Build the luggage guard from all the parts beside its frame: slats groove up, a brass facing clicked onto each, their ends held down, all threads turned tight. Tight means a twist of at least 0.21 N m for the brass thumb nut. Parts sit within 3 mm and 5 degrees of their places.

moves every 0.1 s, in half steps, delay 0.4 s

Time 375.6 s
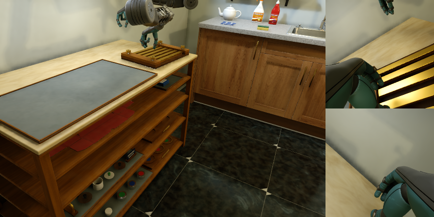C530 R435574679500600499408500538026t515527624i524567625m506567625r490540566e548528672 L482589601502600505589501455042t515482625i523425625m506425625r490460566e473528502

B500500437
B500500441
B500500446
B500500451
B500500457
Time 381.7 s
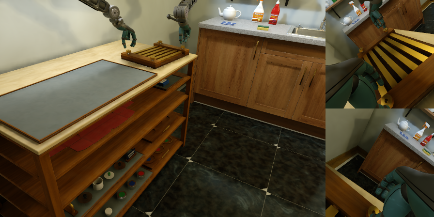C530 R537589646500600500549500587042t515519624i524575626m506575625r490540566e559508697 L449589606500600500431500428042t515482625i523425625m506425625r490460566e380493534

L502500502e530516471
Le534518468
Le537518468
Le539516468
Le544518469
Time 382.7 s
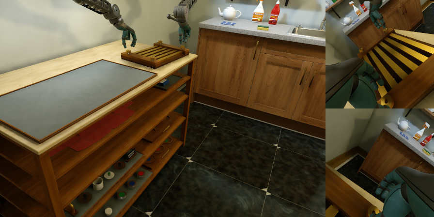C530 R537589646500600500549500587042t515519624i524575626m506575625r490540566e559508697 L450589606500600500431500428042t515482625i523425625m506425625r490460566e396500518

Le575522474
Le552516486
hold
hold
hold
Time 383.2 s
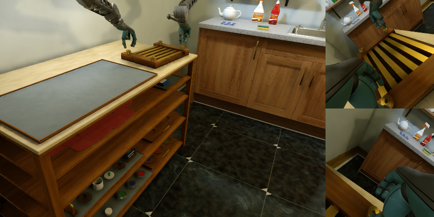C530 R537589646500600500549500587042t515519624i524575626m506575625r490540566e559508697 L450589606500600500431500428042t515482625i523425625m506425625r490460566e412506510

hold
R503508493 L498508500
R504516489 L494518499498500498500
R504524487 L496524499
R503528491 L498524500
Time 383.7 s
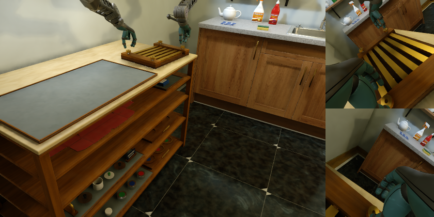C530 R538589646500600500549500587042t515519624i524575626m506575625r490540566e559508697 L450589606500600500431500428042t515482625i523425625m506425625r490460566e419508508

R501526496 L500524500
R500522500 L500520500
L500512500
R500504500
hold
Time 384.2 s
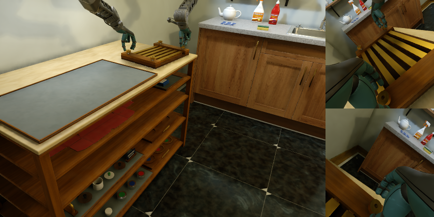C530 R538594643500600500549500587042t515519624i524575626m506575625r490540566e558511695 L449594605501600499431500428042t515482625i523425625m506425625r490460566e418509509

hold
Rt500505500i500495500m500495500 Lt500495500i500505500m500505500
hold
Ri500494500m500495500 Lt500495500i500505500m500505500
Rt500504500i500494500m500495500 Lt500495500i500505500m500505500
Ri500494500m500495500 Li500505500m500505500
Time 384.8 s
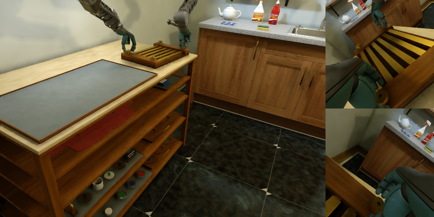C530 R538597643500600500549500587041t515519624i524575626m506575625r490540566e558512694 L449596605501600499431500428041t515482625i523425625m506425625r490460566e419510510

Rt500504500i500494500m500495500 Lt500495500i500505500m500505500
Rt500498500i500494500m500495500 Lt499500500i500505500m500501500
Ri500499500m500495500 Li500505500
Rt500501500i500498499m501500500 Lt500495499i500501500m500503499
Rt500508499i499496499m500499499r500500499 Lt501488497i500502498m500505498r500500498
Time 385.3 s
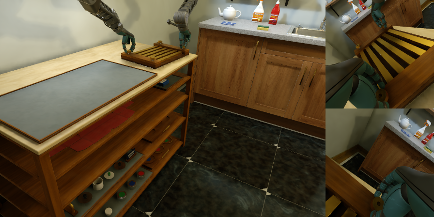C530 R538597643500600500549500587026t515525624i524565626m506566625r490540566e558512694 L449596605500600499431500428026t515475625i523434625m506433626r490460566e419510510

Rt500513498i499493498m500497498r500500497 Li499502499r500500497
Rt500509498i499494498 Li499504498m500505498r500500497
R500500500502508500500t500510498i499493498m500495498r500500497 L500498500500508500500t501490498i499505499m500506498r500500497
R500500498500546502500r500500497 L500498500502546500500t501489498r500500497e455508535
R500500498500590502500 L498500500502590500500r500500497
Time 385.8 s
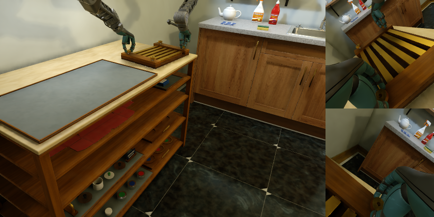C530 R538597643500600500549500587024t515525624i524563626m506564625r490540566e558512694 L449596605500600499431500428023t515473624i524435625m506434625r490460565e419510510

R502500498498614502500t502510498r500500497 L496500501502614500500t501489497r500499497e433530591
R502500498498618502500t502512497i499492498m499493498 L498500500500618500500t499487496i499506498m500506498r500499497
R502500498498618502500t502513496i498491497r500501497 L500500500500618498500t499487496i499508498m500508497
R500500498498618502500 L498500500500620498500t499486496r500499498
R500500498498618502500r500501498 L498500500500620500500i499507498
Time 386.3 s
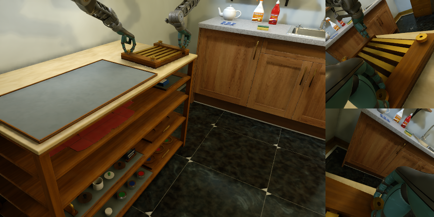C530 R538597643500600501580500560022t514526624i524563626m507564625r490540561e562512693 L449596606500600500408500462022t517472625i524435625m506435625r490460560e411512517

R500500498498618502500t502514497r500501498 L498498500500620500500r500499499
R498500500498616502500 L498498500498620500500
R498500500498616502500 L498500500498620500500
R498502502500616502500r500501500 L498498500500618502500
R500502502501618504500 L498498500500618500500e503504568
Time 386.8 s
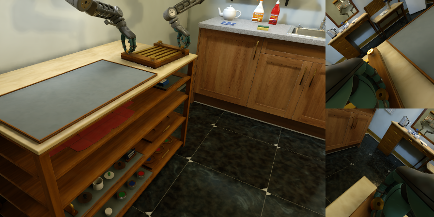C530 R538597643500600501591500459022t515526624i524562625m506563625r490541557e578508690 L449596606500600501421499562022t517472624i524436625m506435625r490458556e402520542

R500502502501618504500 L498498500500618500500
R501502504501610504500 L498498500500610500500
R501500504500570502500 L498498498500570502500
R501500504500526502500
L498498500498504500500t498485496i499505499r500499500
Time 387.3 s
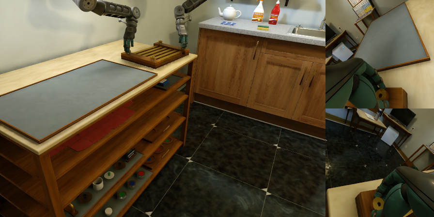C530 R538597643501600501509500400021t515526624i524562625m506563625r490543556e596495688 L448597606501600500516499599022t516472624i524437625m506435625r490457556e402523564

R501502504
L498498498500498500500
hold
Rt501509498i499493498m500494498 L500500498t499488497i499503499m500505498
Rt500503499i500498499m500498499 L502500500500496500500t500496499i500501499m500502499
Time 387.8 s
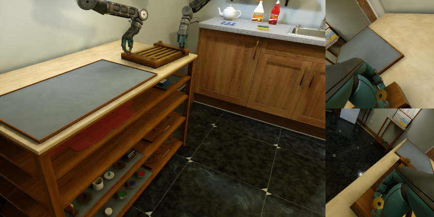C530 R538597643500600500467500406021t515527624i524562625m506564625r490543556e603486686 L448596606500600500556500583022t516473624i524437625m506435625r490457556e401522572

R501500504500490500500t500499500i500501500m500501500 L504500499500490500500t500501500i500499500m500499500e497496507
R500500502500472500500t500497500i500503500m500503500 L504500499500472500500t500503500i500497500m500497500e490490512
R500500502502448500500t500495500i499504500m500504500 L502500500500450498500t500505500i500495500m500495500e479484511
R502502498502420500500t500492500i499509499m500508499r500498504 L500500500500422500500t499506500i500490500m500492500r500502504e473482498
R499502496500398498500t500496500i499509499m500506499r500499505 L498500500500400500500t499503500i500492500m500494500r500503506
R498500498500388498500i500505500m500503500r500499505 L500500500500390500500i500496500m500497500r500503507
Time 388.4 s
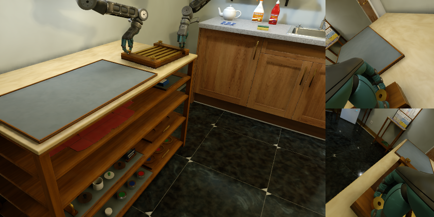C530 R538596643500600499468500405023t515527624i524564626m506566626r490543556e603486686 L448597605500600500554500584024t516475625i524437625m506435625r490457556e401522572

R500500498502386498500i501500500r500499506e429558515 L500500498500386498500r500501505
R502500498502386498500 L502500500500386498500r500500504
R500500500502384498500i500499500 L500500500500386500500e495488406
R500500500502384498500r500500501 L500500500500388500500
R500500500502384498500r500500501 L500500498500388500500
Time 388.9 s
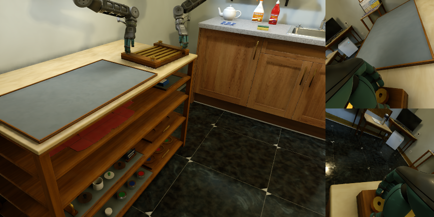C530 R538597643499600500538500407039t515520624i523575625m506574625r490541561e594497688 L449597605499600500486500599039t515480625i524426625m506426625r490460562e396519567

R500500500502384498500 L498500500500386500500
R500500500504384497500 L498500500502386500500
R500500500504386497500 L500500500502386502500
R498500500502392498500 L500498500502394502500
R500500500502430498500 L500498500502432500500
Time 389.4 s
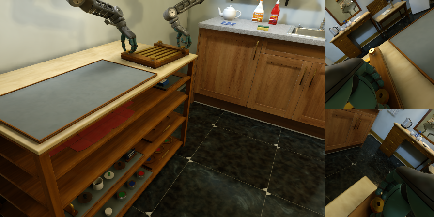C530 R538597643499600500598501482038t515520624i524573625m506573625r490540566e577509690 L449596606500600500409500541038t515480625i524427625m506426625r490460566e394515544

R502500500502472500500
R500500502 L500500502502496500500
hold
Rt500505500i500496500m501495500 Lt500494500i500504500m500505500
L500500500
